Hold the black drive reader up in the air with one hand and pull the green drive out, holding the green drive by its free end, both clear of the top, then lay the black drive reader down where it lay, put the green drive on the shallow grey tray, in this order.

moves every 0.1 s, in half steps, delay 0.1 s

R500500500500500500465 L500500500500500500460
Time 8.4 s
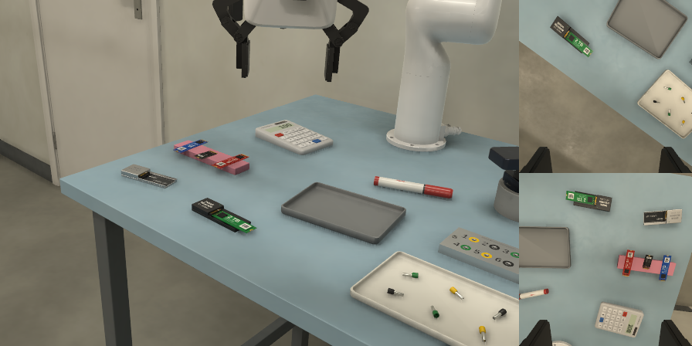C524 R498540484500600499416501555089e582469550 L505543411500600500600500494089e604468372

R494510494497492499500 L498510504505494501460
R487524487493480500500 L495524510513486502460
R481540481487470498500 L490538515519480505460
R478544476483466499500 L489544521522476505462
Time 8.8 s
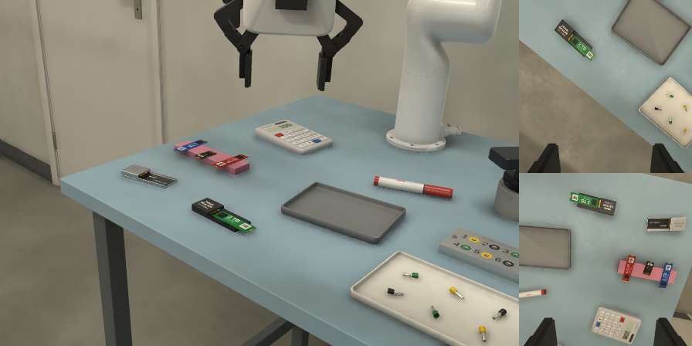C524 R496544482501600495410503544075e580469548 L504547413498600507600502502070e605468372

R476544475483466499500 L487544522525474506500
R476546472483464499500 L487546522526474508500
R476546475483464499500 L486546520526474508500
R475546478483464499500 L486546520526474508500
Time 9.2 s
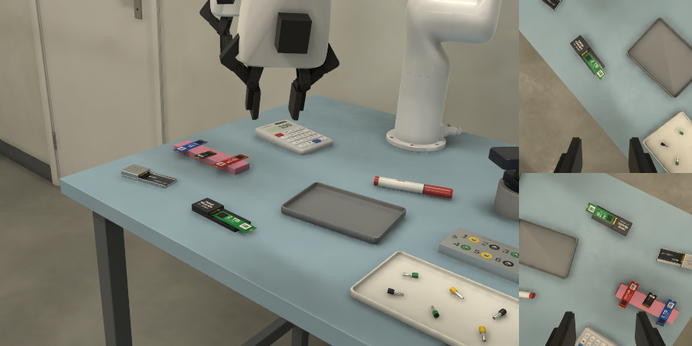C524 R490555476506598484402509517054e576469541 L501557418490596525597504522040e605468372

R476546475481462500500 L486546520525472506500
R476546475481464500500 L489546521525474506500
R474546476481464500500 L487544522526474508500
R476546475483464499500 L486544520526474508500
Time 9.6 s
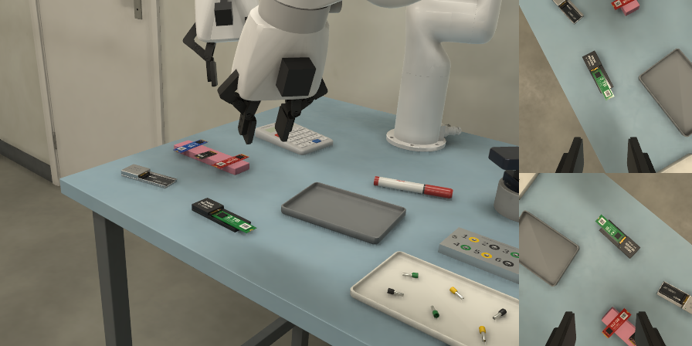C524 R486563472512596475401510494054e571470529 L499565422483592536592503538040e603468373

R477546474483464499500 L488544519523476507500
R476544475483464499500 L490538515520478506500
R476544475483464499500 L493528511513484506500
R477544477483464499500
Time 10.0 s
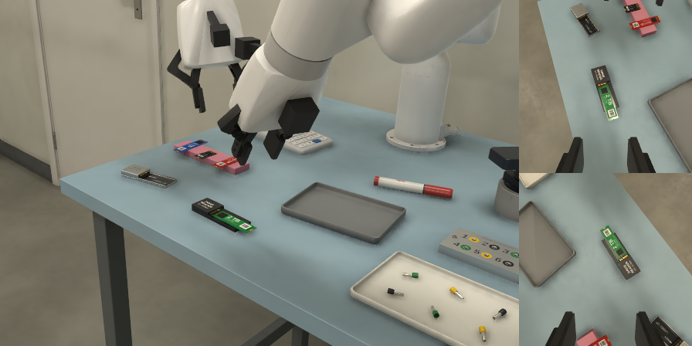C524 R481572467520593469406509468054e564475516 L497572425473585545586500551040e599469376

R478546476483464499500e453538449
R478546476483464499500 L500500500500500500500
R477546474485464498500
R475544478483464499500
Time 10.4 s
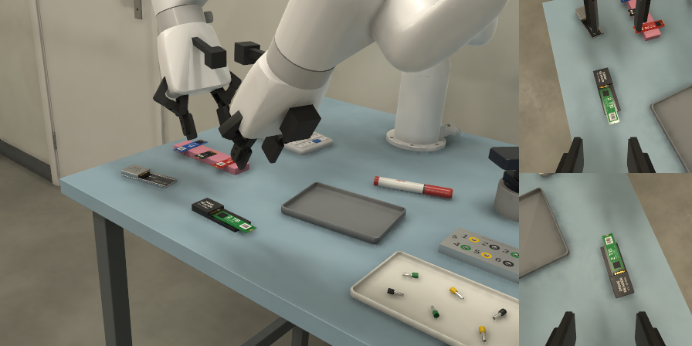C524 R477580462529589465417506445054e554483507 L497573425472585545585500552040e599469376

R479544477485466498500
R481540481485470498500
R486526485490478499500
R492512495495490499500
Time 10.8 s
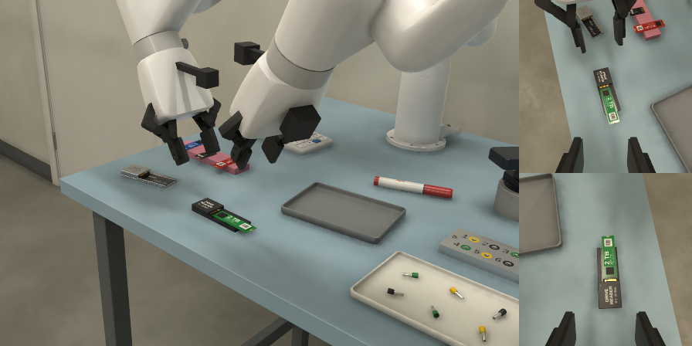C524 R473588458538585464430501428054e544491504 L497573425472585545585500552040e599469376

hold
hold
hold
R510528489
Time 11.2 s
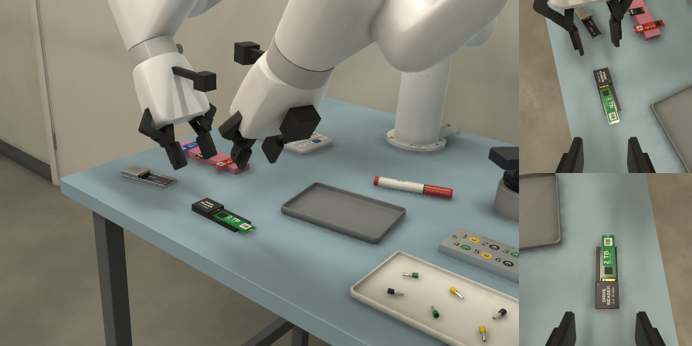C524 R473588458539585463431500428054e543492504 L497573425472585545585500552040e599469376

R516554481501498502500
R525574476
R518564480e497520476
R512548488e498518480
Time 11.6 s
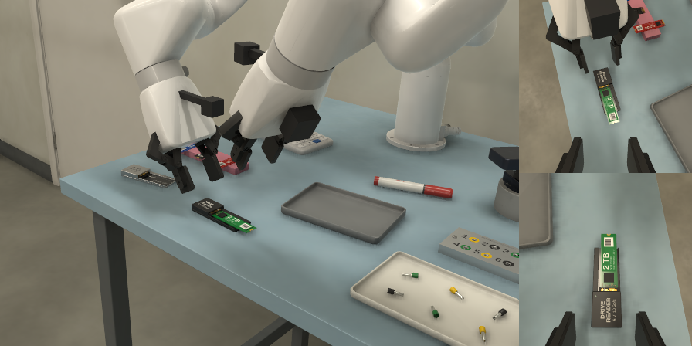C524 R476601454539585464432500427054e542495500 L497573425472585545585500552040e599469376

R513536490
R504516495
hold
R502502499
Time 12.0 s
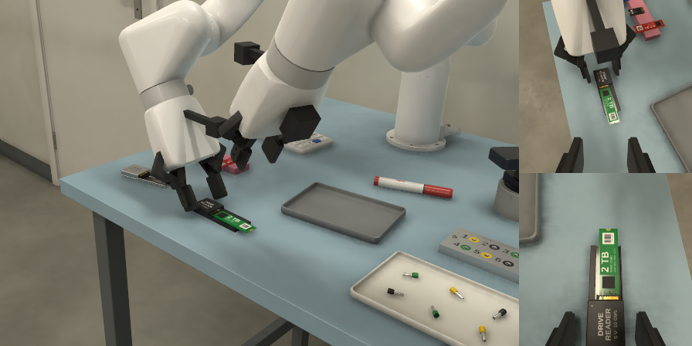C524 R478605453539585464432500427054e542497498 L497573425472585545585500552040e599469376

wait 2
R500500500500500500460
R500500500500500500460
R500500500500500500460
hold
R500500500500500500460
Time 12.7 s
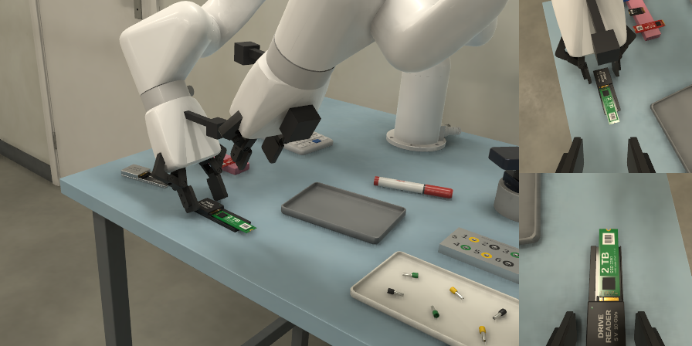C524 R478605453539585464432500427047e542497498 L497573425472585545585500552040e599469376

R500500500500500500460
R500500500500500500465
hold
hold
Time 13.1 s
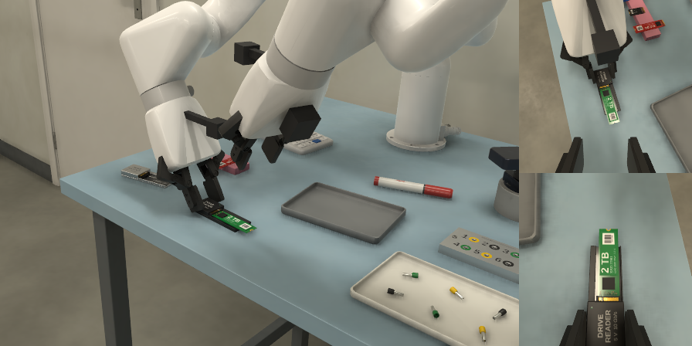C524 R478605453539585464432500427035e542497498 L497573425472585545585500552040e599469376

hold
R500482500500502500500
R501450502500506500500
R502420503498516501500
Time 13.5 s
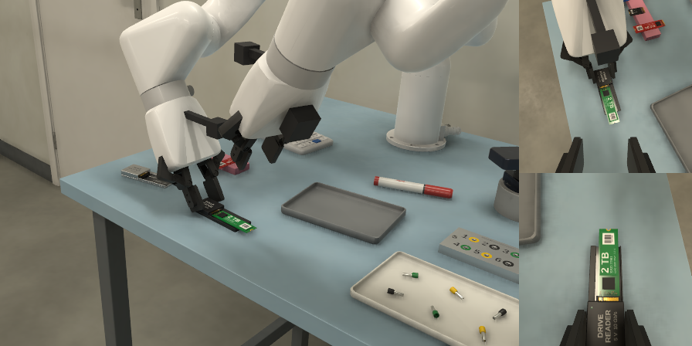C524 R478603453538585464431500428034e544495499 L497573425472585545585500552040e599469376

R506410506500526500500
R511420507499532498500
R510430505499532498500e549452531
R507456508500526500500
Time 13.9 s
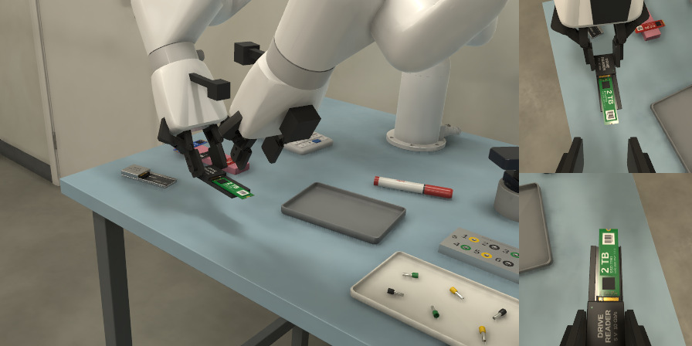C524 R479586454531585457419499441034e552484506 L497573425472585545585500552040e599469377

R507480503
hold
hold
hold
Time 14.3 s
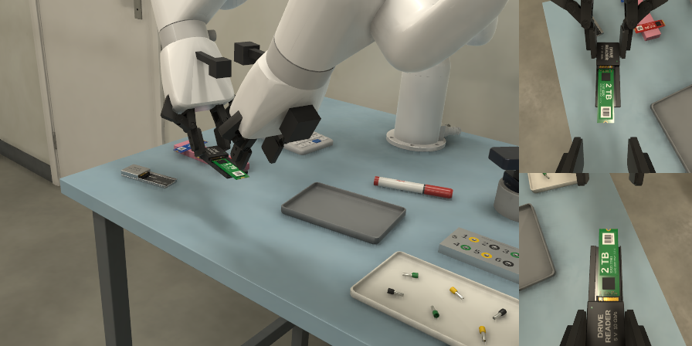C524 R480582455527585455414500448034e555482508 L497573425472585545585500552040e599469377

L491514517
L482528532
L478538541
L479532534
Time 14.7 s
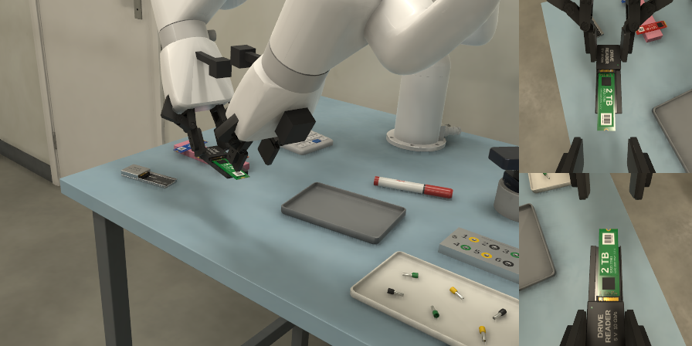C524 R480582455527585455415500448034e555482508 L495576429473585545586500552040e593470382

L483526526498500501500
L489520521
L493510511
hold
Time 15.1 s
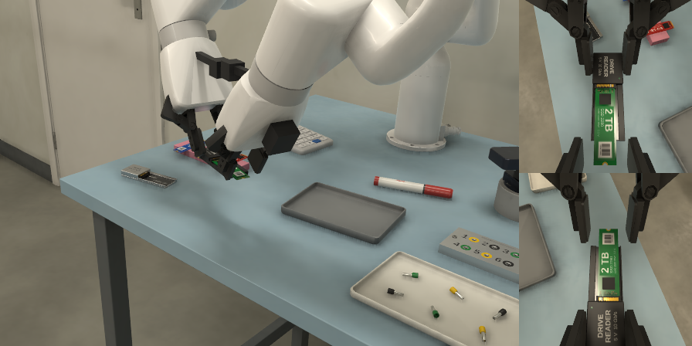C524 R480582455527585455415500448034e555482508 L492581434472585545586501552040e589472388

hold
hold
hold
L499500498500500500460
hold
